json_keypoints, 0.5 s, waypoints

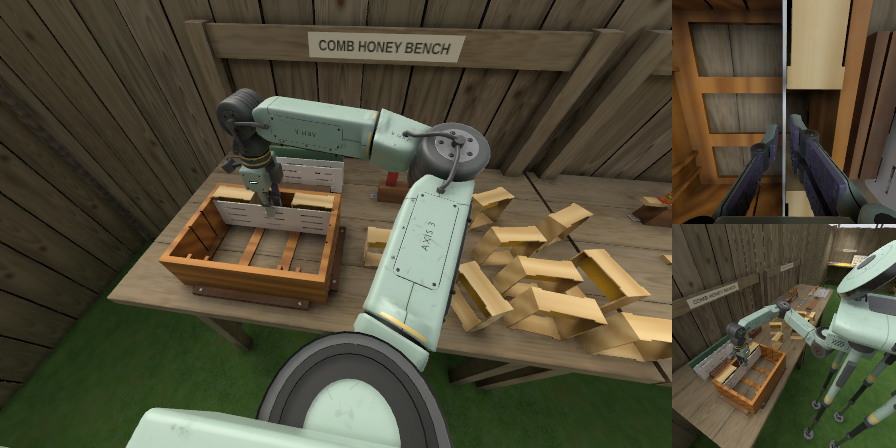R 633 242 97, 2 1 -100, 100 0 2, 14. Base. Head 8 49. Camera 234 11 519, 65 9 -75, 14 -99 0
{"arm": {"points": [631.0, 240.9, 216.7, 615.8, 242.0, 96.4, 649.7, 242.0, 97.0]}, "base": [0.0, 0.0, 0.000], "head": [0.142, 0.850]}

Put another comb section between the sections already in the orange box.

{"arm": {"points": [623.4, 202.9, 294.2, 608.4, 203.9, 173.9, 642.4, 204.0, 174.5]}}
